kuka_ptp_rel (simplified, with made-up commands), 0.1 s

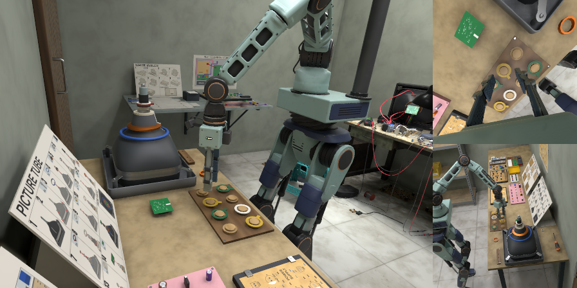R joints -41 60 -35 100 54 39 16, 508 126 86, -1 0 -100, -65 -76 1, 55. Torso joints 427. Base. Camera 857 801 480, -44 -83 -34, -89 45 6

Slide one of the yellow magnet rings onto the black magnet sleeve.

PTP_REL {A1 -0.13, A2 0.59, A3 0.24, A4 -0.38, A5 0.06, A6 -0.35, A7 0.30}
